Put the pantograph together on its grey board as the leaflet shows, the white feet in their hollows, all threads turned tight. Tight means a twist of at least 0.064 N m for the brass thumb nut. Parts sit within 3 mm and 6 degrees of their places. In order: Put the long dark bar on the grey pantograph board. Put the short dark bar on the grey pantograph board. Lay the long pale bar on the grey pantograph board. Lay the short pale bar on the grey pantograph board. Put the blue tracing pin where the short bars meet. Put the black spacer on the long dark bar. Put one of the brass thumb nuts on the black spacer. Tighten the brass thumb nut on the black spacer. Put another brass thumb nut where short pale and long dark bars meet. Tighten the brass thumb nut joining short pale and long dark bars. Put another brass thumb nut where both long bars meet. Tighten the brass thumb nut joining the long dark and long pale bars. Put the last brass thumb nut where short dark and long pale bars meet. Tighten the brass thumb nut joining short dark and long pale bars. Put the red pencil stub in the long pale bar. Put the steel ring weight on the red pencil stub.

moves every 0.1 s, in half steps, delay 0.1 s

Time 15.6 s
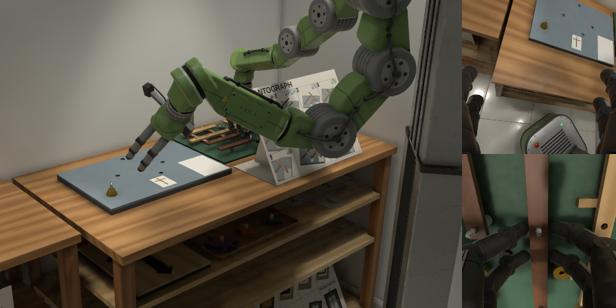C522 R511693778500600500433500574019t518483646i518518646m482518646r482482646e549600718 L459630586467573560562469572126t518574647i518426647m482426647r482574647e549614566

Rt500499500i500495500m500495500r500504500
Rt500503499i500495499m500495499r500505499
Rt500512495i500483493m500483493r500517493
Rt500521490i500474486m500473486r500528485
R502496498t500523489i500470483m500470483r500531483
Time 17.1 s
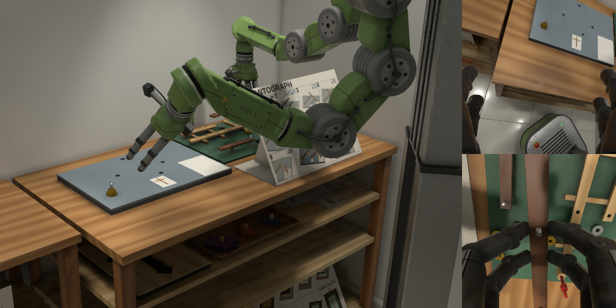C522 R511665777500600501422499562014t518485646i518515646m482515646r482485646e553601712 L459630586467573560562469572126t518574647i518426647m482426647r482574647e549614566

R501448496500478500500
R502458498500482498500
R501472496498488498500
R501482496498494500500
R502492498
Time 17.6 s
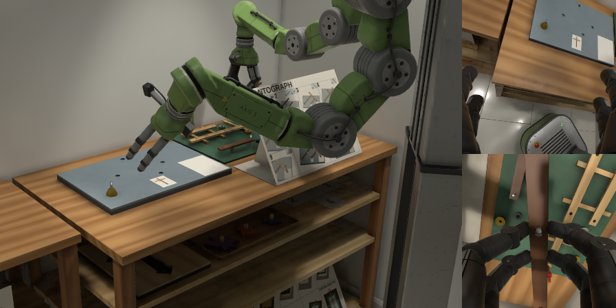C522 R511654776500600500412500548014t518485646i518515646m482515646r482485646e553600712 L459630586467573560562469572126t518574647i518426647m482426647r482574647e550613566

hold
hold
hold
B503503504
B511511514
B522523526
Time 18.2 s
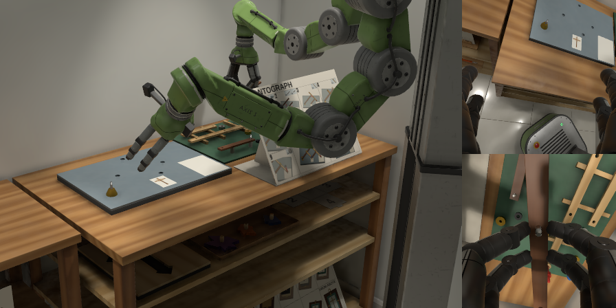C522 R510654775500600500412500548014t518485646i518515646m482515646r482485646e552599711 L459630586466573559561469573126t518574647i518426647m482426647r482574647e549613565

B530532537
B534536542
B534536542
B529531535
B520521524
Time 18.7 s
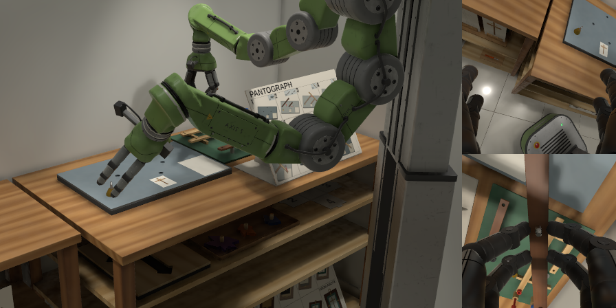C522 R471653747500600500406500535014t518485646i518515646m482515646r482485646e523599690 L446631552459573555551468580126t518574647i518426647m482426647r482574647e539613545

B509509511
B507505510
B517512519
B530522532
B539528540
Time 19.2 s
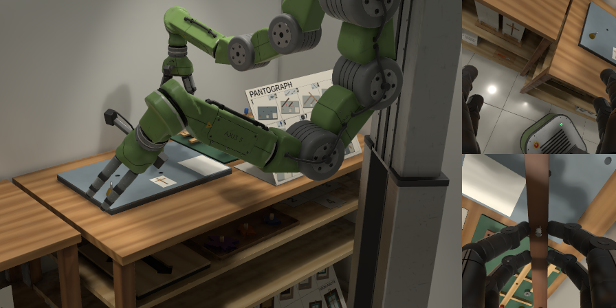C522 R456654734499600499404499529014t518485646i518515646m482515646r482485646e509599678 L445628538454573551546470584126t518574647i518426647m482426647r482574647e536613534

B542531543
B538528539
B529522530
B516512517
hold
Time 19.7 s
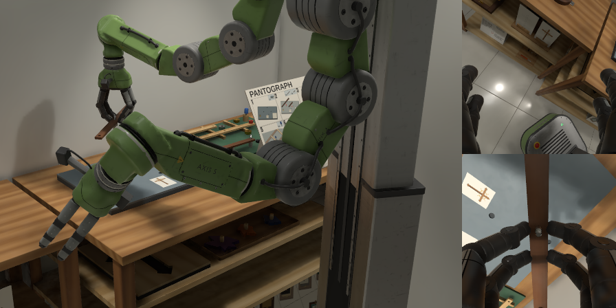C522 R414654694501600501401501515014t518485646i518515646m482515646r482485646e479599651 L431632498449573545533468589126t518574647i518426647m482426647r482574647e526613513

hold
hold
hold
hold
hold
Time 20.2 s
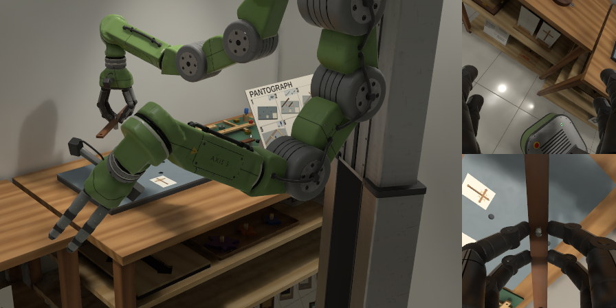C522 R417654697499600499401500514014t518485646i518515646m482515646r482485646e478599650 L435629501447573544532470590126t518574647i518426647m482426647r482574647e526613512

hold
hold
hold
hold
R500508500500498500500
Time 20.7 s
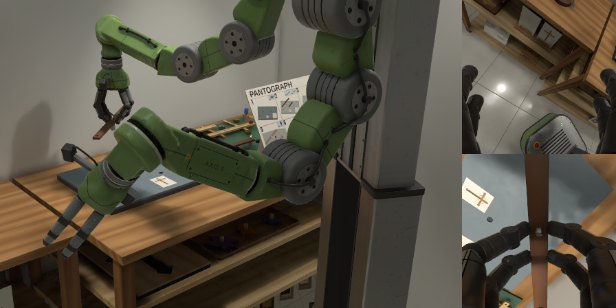C522 R415653695500600500401500514014t518485646i518515646m482515646r482485646e477599650 L434630499448573544532469589126t518574647i518426647m482426647r482574647e526613512

R500520498500494500500
R502534498500490500500
R506544501500486500500
R508544503500486500500
R507538505502488502500
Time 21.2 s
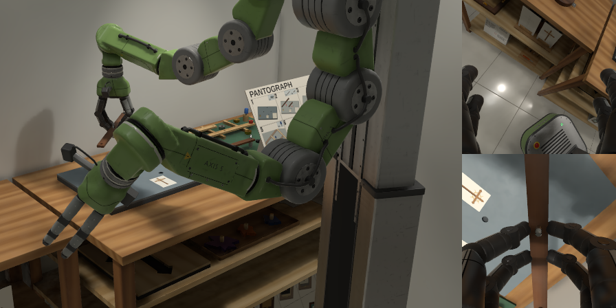C522 R415661695500600499400500507014t518485646i518515646m482515646r482485646e478601650 L434630499448573544532469589126t518574647i518426647m482426647r482574647e526613512

R506528503502492502500
R506526501500494500500
R504532501500494500500
R504544499500494500500
R502544498502496500500
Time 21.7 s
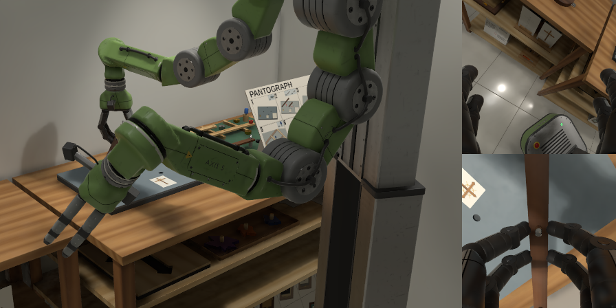C522 R416671696500600499400500498014t518485646i518515646m482515646r482485646e478603651 L434630499448573544532469589126t518574647i518426647m482426647r482574647e526613512

R504538499
R502524500502498502500
R502516498
R502506498
hold
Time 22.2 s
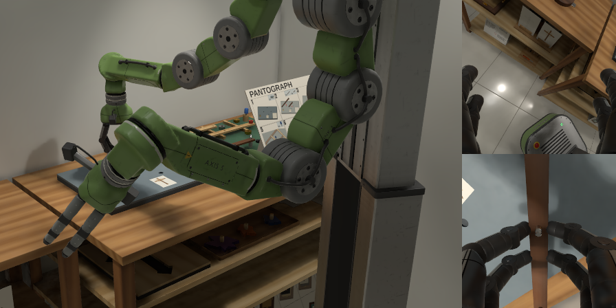C522 R417680697500600500400500496014t518485646i518515646m482515646r482485646e477604651 L434630499448573544532469589126t518574647i518426647m482426647r482574647e526613512

hold
hold
hold
R502506498
R501514496
R501516496
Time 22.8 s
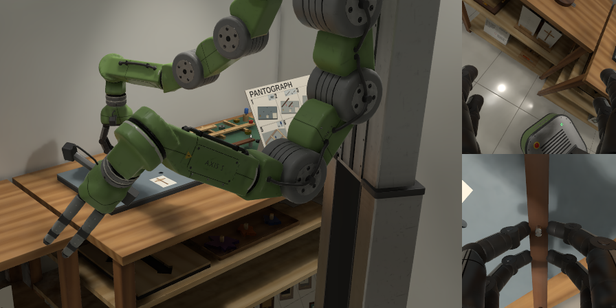C522 R416681696500600500400500496014t518485646i518515646m482515646r482485646e477604651 L434630499448573544532469589126t518574647i518426647m482426647r482574647e526613512

R501518496
R501518496
R500514498
R502512498
R504512501
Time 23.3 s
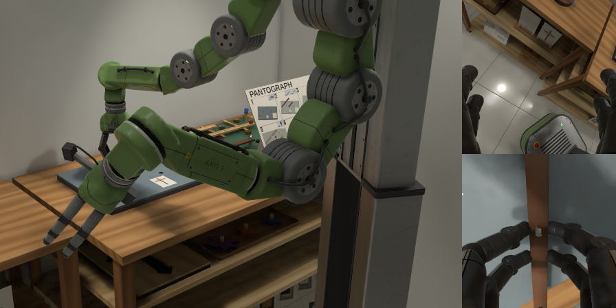C522 R416687696500600500400500496014t518485646i518515646m482515646r482485646e476603652 L434630499448573544532469589126t518574647i518426647m482426647r482574647e526613512

R502514500
R502516498
R502514498
R504510499
R504508499
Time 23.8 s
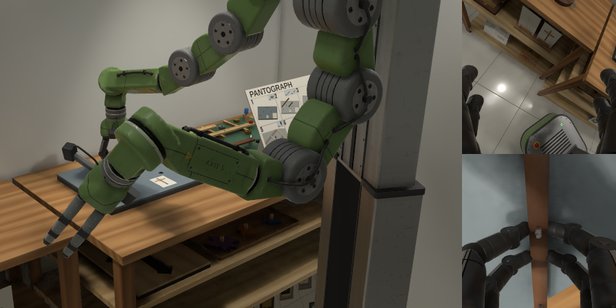C522 R416690696500600499400500496013t518485646i518515645m482515646r482485646e474602653 L434630499448573544532469589126t518574647i518426647m482426647r482574647e526613512

hold
hold
R504500499
R504490499
R502476500
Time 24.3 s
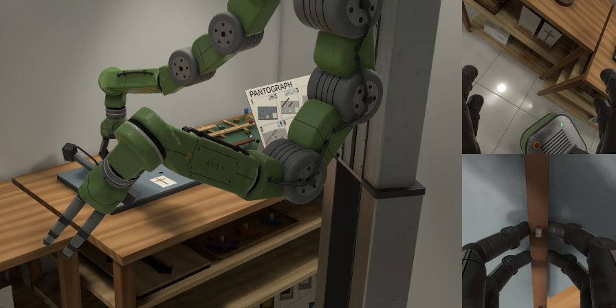C522 R416690696500600499400500496013t518485646i518515645m482515646r482485646e475602653 L434630499448573544532469589126t518574647i518426647m482426647r482574647e526613512

R502464500
R502460500
R504462499
R502472498
R502482500
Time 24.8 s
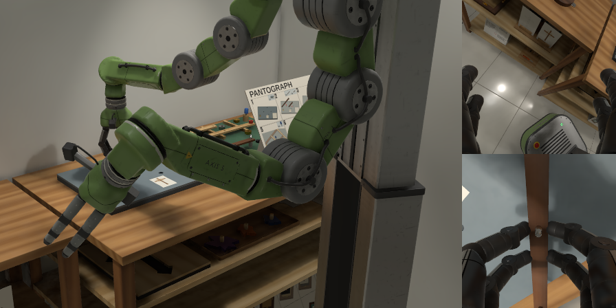C522 R416682696500600500400500496014t518485646i518515645m482515646r482485646e477604651 L434630499448573544532469589126t518574647i518426647m482426647r482574647e526613512

R500490500
hold
hold
hold
R503504496
R503512496
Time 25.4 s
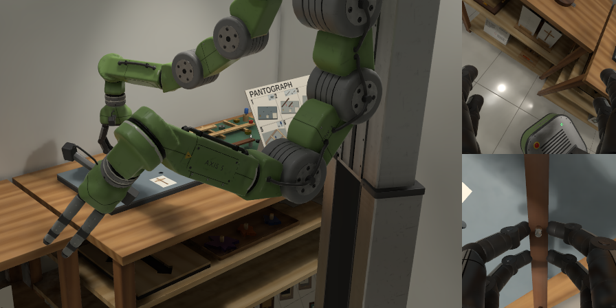C522 R416681696500600500400500496014t518485646i518515645m482515646r482485646e477604651 L434630499448573544532469589126t518574647i518426647m482426647r482574647e526613512

R503518496502500500500
R502520498
R502518498
R502514498
R502512498
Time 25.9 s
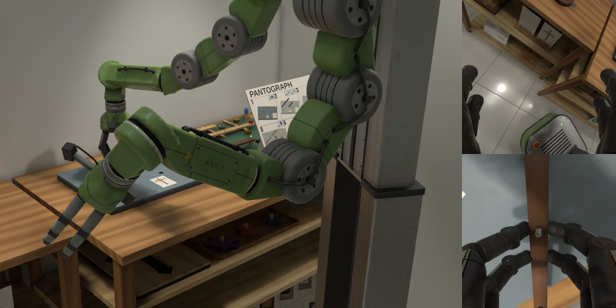C522 R416686696500600501400500496014t518485646i518515645m482515646r482485646e476604651 L434630499448573544532469589126t518574647i518426647m482426647r482574647e526613512

R502512500i500472486
R502514500
R504516499
R504514499
R502508498
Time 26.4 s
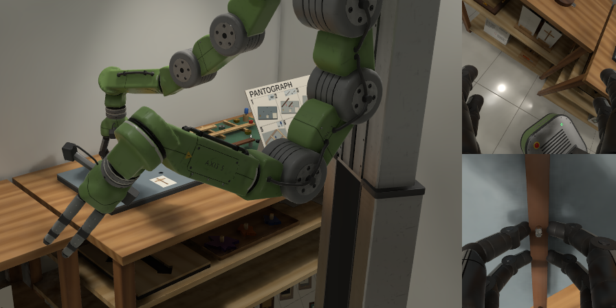C522 R416690696500600500400500496014t518485646i518515646m482515646r482485646e475603652 L434630499448573544532469589126t518574647i518426647m482426647r482574647e526613512

hold
hold
hold
R504500499
R504496499
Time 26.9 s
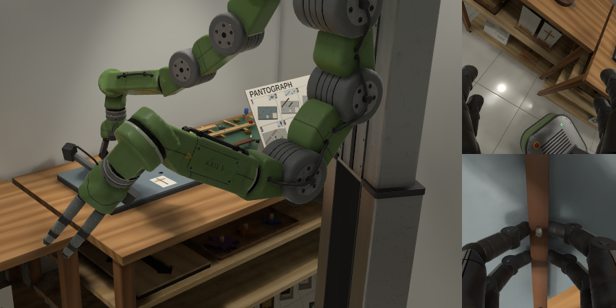C522 R416691696500600501400500496014t518485646i518515646m482515646r482485646e475603652 L434630499448573544532469589126t518574647i518426647m482426647r482574647e526613512

R502496498
R500498498
hold
R502500498
R502502498
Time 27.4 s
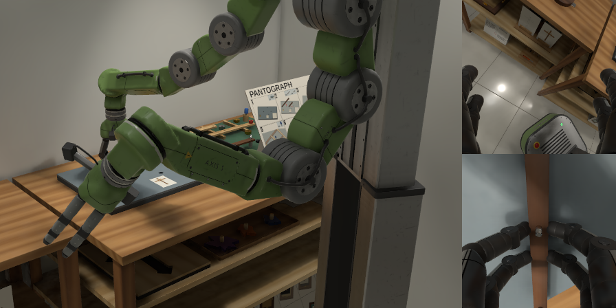C522 R416691696500600501400500496014t518485646i518515646m482515646r482485646e475603652 L434630499448573544532469589126t518574647i518426647m482426647r482574647e526613512

R502502498
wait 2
Rt500511495i500485494m500484493r500516493
Rt500499500i500499500m500499500r500501500
Ri500501500m500501500r500499500
Rt500499500i500501500m500501500r500499500
R502500498t500499500i500502500m500502500r500499500
Rt500498500i500502500m500502500r500498500
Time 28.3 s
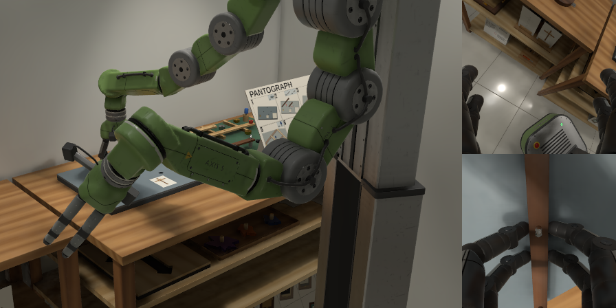C522 R416692695500600501400500496018t518483646i518517646m482517646r482483646e475603652 L434630499448573544532469589126t518574647i518426647m482426647r482574647e526613512

Rt500492500i500507500m500508500r500492500
Rm500507500r500493500
hold
hold
hold
hold
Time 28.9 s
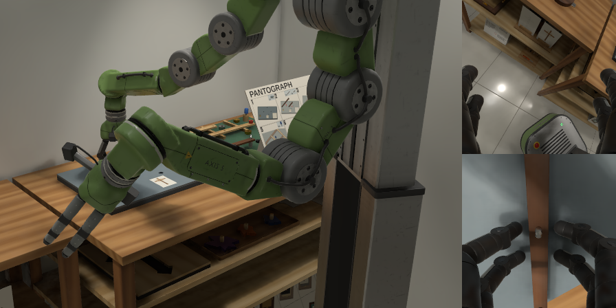C522 R416692695500600501400500496033t518475646i518524646m482525646r482476646e475603652 L434630499448573544532469589126t518574647i518426647m482426647r482574647e526613512

R502488498
R502474498
R504454501
R508438503500502500500
R518436513504506503500
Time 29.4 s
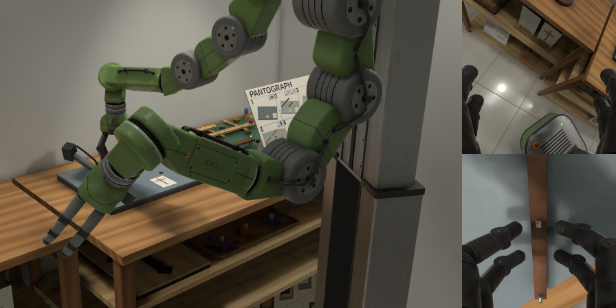C522 R416685696500600501400500496033t518475646i518525646m482525646r482475646e477604651 L434630499448573544532469589126t518574647i518426647m482426647r482574647e526613512

R530446525508510503500
R548466542513516506500
R562482556519520509500
R573492566521524509500
R578494571522526512500e555534484 Le498498500
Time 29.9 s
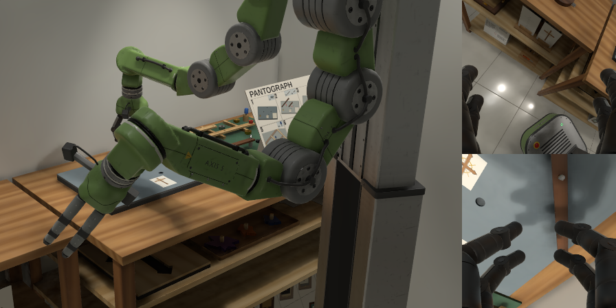C522 R428675707494599513401493510033t518475646i518525646m482525646r482475646e487609647 L434630499448573544532469589126t518574647i518426647m482426647r482574647e526613512

R580494571524526514500
R580494571524524516500
R580494573524524516500
R581496574523526518500
R580494571523526520500
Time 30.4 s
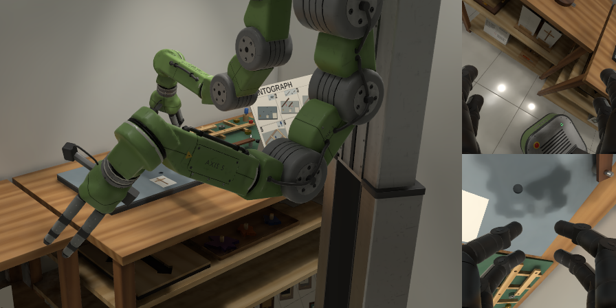C522 R449673728486593535408475530033t518475646i518525646m482525646r482475646e501616643 L434630499448573544532469589126t518574647i518426647m482426647r482574647e526613512

R580494571521524520500
R580496571519522519500
R582496568515522519500
R581494551502520512500
R580494535485518506500
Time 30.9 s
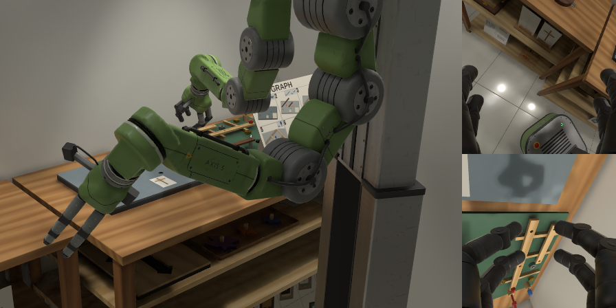C522 R471672747481583552422455543033t518475646i518525646m482525646r482475646e510618642 L434630499448573544532469589126t518574647i518426647m482426647r482574647e526613512

R574494520474514498500
R567494511469512493500
R564494506465510492500
R564494506465510492500
R564494506465512490500
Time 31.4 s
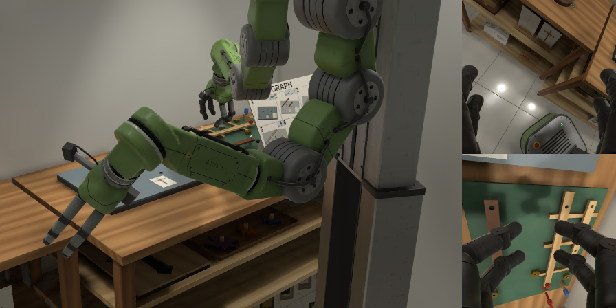C522 R489671751488594530427471562033t518475646i518525646m482525646r482475646e512613654 L434630499448573544532469589126t518574647i518426647m482426647r482574647e526613512

R562498504465512488500
R558504503467510489500
R552512502471510491500
R536524502481506493500
R520532499490504496500
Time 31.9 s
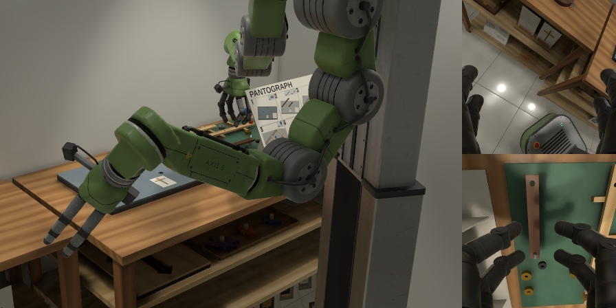C522 R505673751498600502433497574033t518475646i518525646m482525646r482475646e514602672 L434630499448573544532469589126t518574647i518426647m482426647r482574647e526613512

R509528497
R502516498500500500500
R500508498
hold
hold
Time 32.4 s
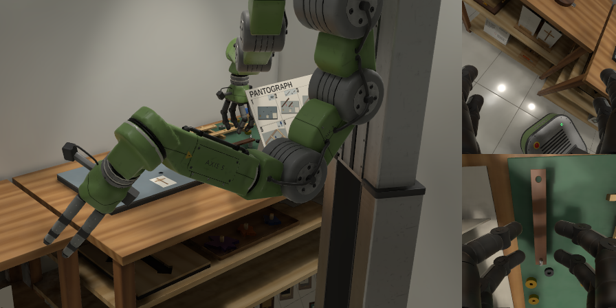C522 R506679751499600499434500575033t518475646i518525646m482525646r482475646e514600676 L434630499448573544532469589126t518574647i518426647m482426647r482574647e526613512

hold
hold
hold
R500498498
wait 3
R500508498e499486508 Le502488502
R500518498500500498500
R502528500
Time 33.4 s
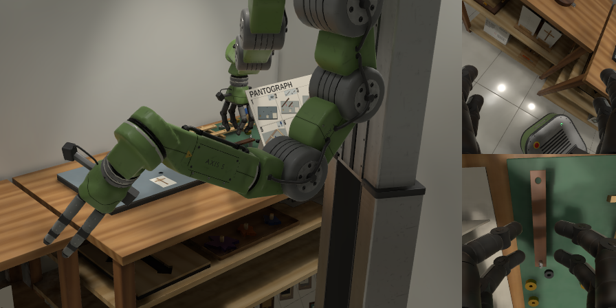C522 R506681751499600499434500575033t518475646i518525646m482525646r482475646e514599677 L434630499448573544532469589126t518574647i518426647m482426647r482574647e526612512

R502536500
R500532500
R500528498
R500526498502498500500
R502524498
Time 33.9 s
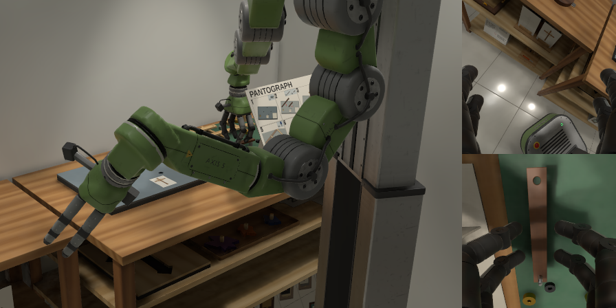C522 R506690751500600499434500575033t518475646i518525646m482525646r482475646e513596681 L434630499448573544532469589126t518574647i518426647m482426647r482574647e526612512

R502514498
R502508498
hold
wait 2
Rt500502500i500498500m500498500r500502500
Rt500504500i500496500m500496500r500504500
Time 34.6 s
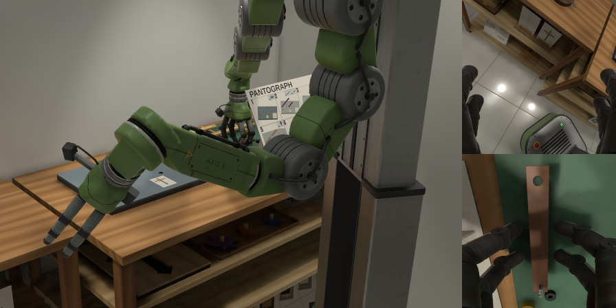C522 R506693751500600500433500574033t518475646i518525646m482525646r482475646e513594684 L434630499448573544532469589126t518574647i518426647m482426647r482574647e526612512

Rm500496500
Rt500504500i500496500m500496500r500504500
Rt500504500i500496500m500496500r500504500
Ri500496500m500496500r500504500
Rt500504500i500496500m500496500r500504500
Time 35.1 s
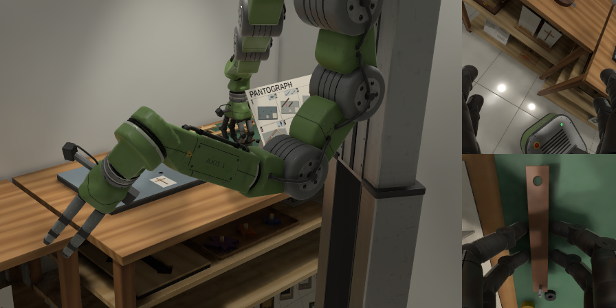C522 R506693751500600500433500574022t518481646i518519646m482520646r482481646e513594684 L434630499448573544532469589126t518574647i518426647m482426647r482574647e526612512

Rt500504500i500496500m500496500r500504500
Ri500496500m500496500r500504500
Rt500499500i500499500m500499500r500501500
Rt500508497i500487495m500487495r500512495
Rt500516492i500476488m500476488r500524488
Rt500522489i500469483m500469483r500531483
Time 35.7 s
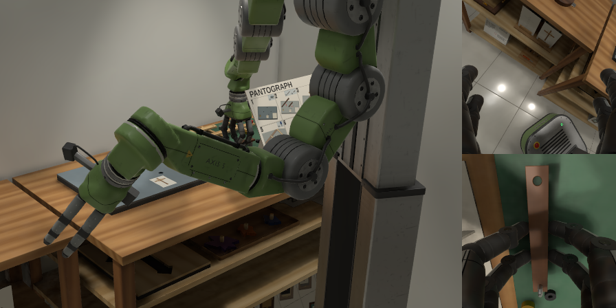C522 R506693751500600500433500574017t518483646i518516646m482516647r482484646e513594684 L434630499448573544532469589126t518574647i518426647m482426647r482574647e526612512

R502488500i500471484r500530484
R500474500i500471485m500471485
R501454496r500529485
R497438491500498500500
R486434484500494500500
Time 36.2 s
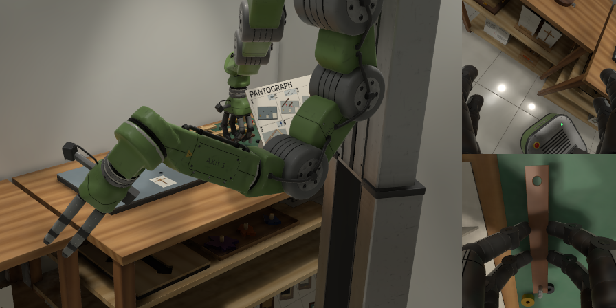C522 R506688751500600500433500574014t518485645i518515645m482515645r482485645e513597680 L434630499448573544532469589126t518574647i518426647m482426647r482574647e526612512

R472442473498488500500
R454458458498478500500
R436474445498472500500
R427482436498468500500
R422482431498466500500
